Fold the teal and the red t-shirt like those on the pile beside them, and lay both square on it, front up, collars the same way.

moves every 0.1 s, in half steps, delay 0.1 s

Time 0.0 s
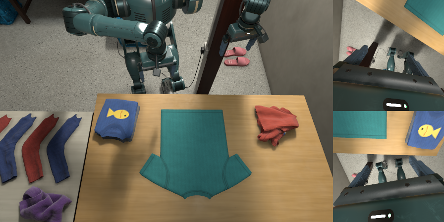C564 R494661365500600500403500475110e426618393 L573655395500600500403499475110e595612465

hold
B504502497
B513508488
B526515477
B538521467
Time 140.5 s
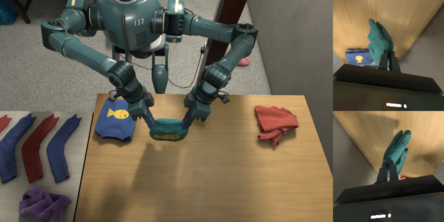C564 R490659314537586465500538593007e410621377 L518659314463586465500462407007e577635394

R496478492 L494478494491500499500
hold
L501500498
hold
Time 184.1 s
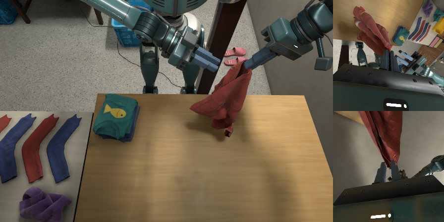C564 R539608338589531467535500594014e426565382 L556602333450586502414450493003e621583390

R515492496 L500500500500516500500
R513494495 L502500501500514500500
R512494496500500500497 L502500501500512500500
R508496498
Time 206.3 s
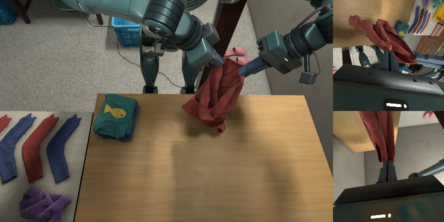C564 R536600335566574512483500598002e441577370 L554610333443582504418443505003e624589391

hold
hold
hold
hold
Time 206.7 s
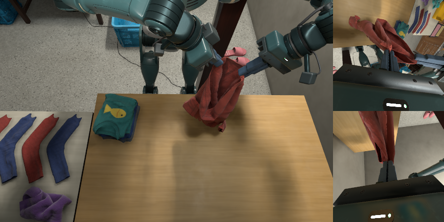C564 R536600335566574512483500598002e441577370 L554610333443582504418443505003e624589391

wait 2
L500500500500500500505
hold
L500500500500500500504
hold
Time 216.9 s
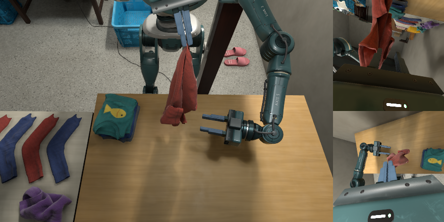C564 R513583333526588459403523488002e434560382 L531654314404513525475500403036e597625372

L451514501501508506500
L458512501501506503500
L476506500501504503500
hold
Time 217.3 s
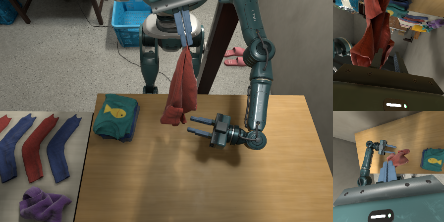C564 R513583333526588459403523488002e434560382 L522657314405510530470500405032e583629369

hold
hold
L492502502
L483502503500498500497
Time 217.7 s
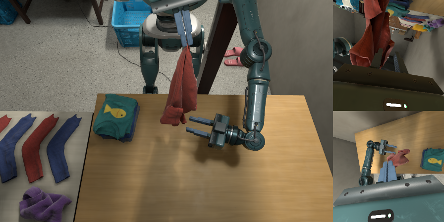C564 R513583333526588459403523488002e434560382 L521657314405509531469500405032e580630369

L477502506
L476502508500496500500
L474504506
L474504506500496500500
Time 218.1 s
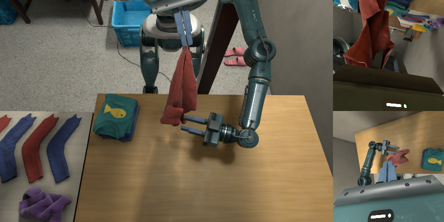C564 R513583333526588459403523488002e434560382 L516658315405509529471500404029e584630369

L471502507e509494501
L473502508500498500500
L477502506500498500500
L482502505500496500500
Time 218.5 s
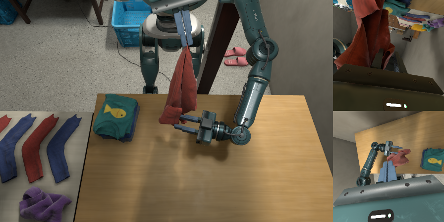C564 R513583333526588459403523488002e434560382 L510658317404509527473500404029e586629370

L489500502
hold
hold
hold
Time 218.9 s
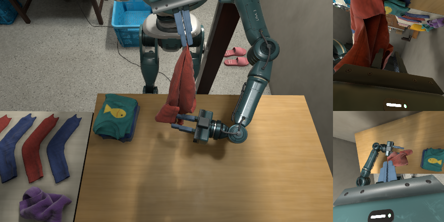C564 R513583333526588459403523488002e434560382 L508658317404509526474500403029e587630370

hold
hold
hold
hold
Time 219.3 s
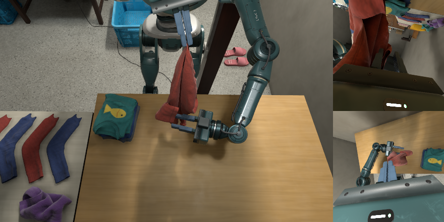C564 R513583333526588459403523488002e434560382 L509658317404509526474500403029e587630370

hold
hold
hold
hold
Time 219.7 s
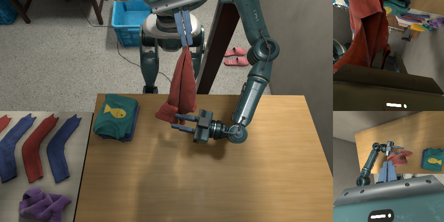C564 R513583333526588459403523488002e434560382 L509658317404509526474500403029e587630370

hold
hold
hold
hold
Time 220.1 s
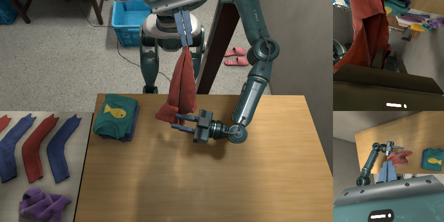C564 R513583333526588459403523488002e434560382 L509658317404509526474500403029e587630370

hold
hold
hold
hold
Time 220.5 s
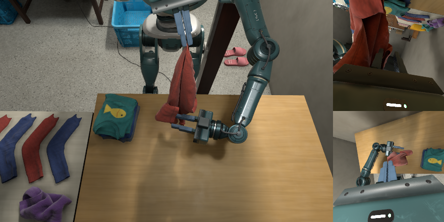C564 R513583333526588459403523488002e434560382 L509658317404509526474500403029e587630370

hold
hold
L499498494500500500496
L498496489500500500493
L496494488
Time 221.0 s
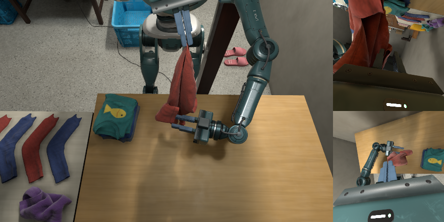C564 R513583333526588459403523488002e434560382 L508658316404509526474500403022e585630370

L495496489
L496498492500498500500
L493498496500496500500
L493500500500494500500
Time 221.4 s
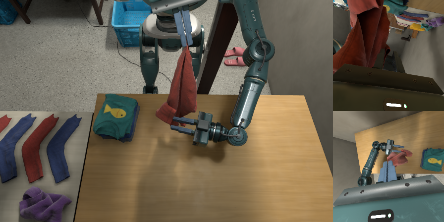C564 R513583333526588459403523488002e434560382 L507657315403509524476500403022e583629369

L493500500500494500500
L493502500500494500500
L493502500500494500500
L492502502500494500500
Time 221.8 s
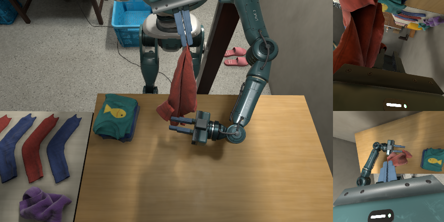C564 R513583333526588459403523488002e434560382 L506657315403509521479500402022e585629370

L494500501500494500500
L497500501
hold
hold
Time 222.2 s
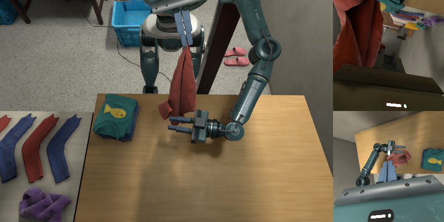C564 R513583333526588459403523488002e434560382 L505658315402509517483500402022e588630371

hold
hold
hold
hold
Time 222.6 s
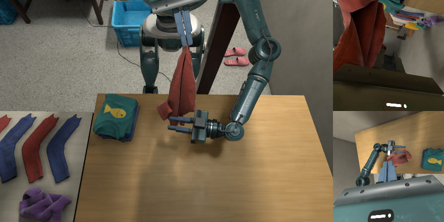C564 R513583333526588459403523488002e434560382 L505658315402509517482500402022e588630371

hold
hold
L499500502500500500504
L501500503500500500510
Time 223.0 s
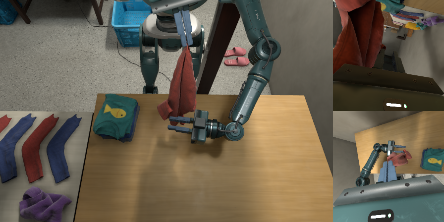C564 R513583333526588459403523488002e434560382 L505658315402509518482500402022e588630370

L502502504
L501502506500500500506
L501502506
L501500506500500500504
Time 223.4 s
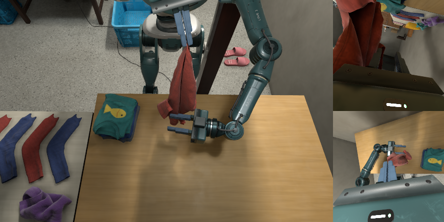C564 R513583333526588459403523488002e434560382 L505658316402509518482500402038e589630371

L501500506
hold
hold
hold
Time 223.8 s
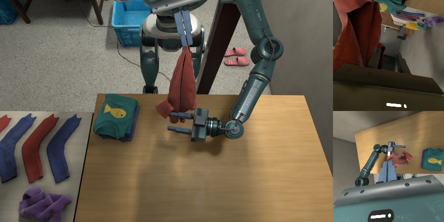C564 R513583333526588459403523488002e434560382 L505658317402509518482500402042e590630371

hold
hold
hold
hold
hold
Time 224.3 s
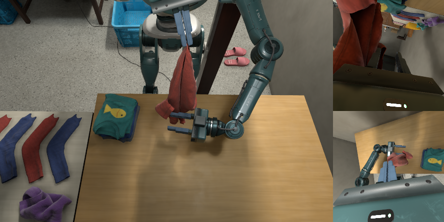C564 R513583333526588459403523488002e434560382 L505658317402509518482500402042e590630371

hold
hold
hold
hold
